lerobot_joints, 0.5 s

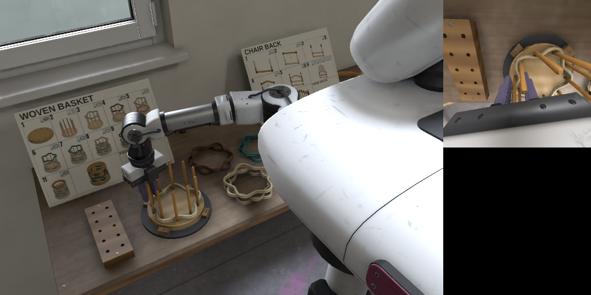R joints 21 96 -96 92 -84 84 -124, 739 229 86, 0 0 -100, 26 -97 0, 23. Torso joints 609. Base. Camera -59 389 813, 72 -36 -59, -47 -88 -5
{"j1.pos": 21.2, "j2.pos": 95.8, "j3.pos": -95.6, "j4.pos": 92.4, "j5.pos": -84.4, "j6.pos": 84.3, "j7.pos": -124.2, "grip.pos": 21, "t1.pos": 609.0, "forward.pos": 0.0, "left.pos": 0.0, "turn_left.pos": 0.0}

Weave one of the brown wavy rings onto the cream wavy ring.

{"j1.pos": 22.4, "j2.pos": 102.2, "j3.pos": -89.0, "j4.pos": 90.3, "j5.pos": -77.8, "j6.pos": 91.0, "j7.pos": -125.8, "grip.pos": 21, "t1.pos": 608.8, "forward.pos": 0.0, "left.pos": 0.0, "turn_left.pos": 0.0}
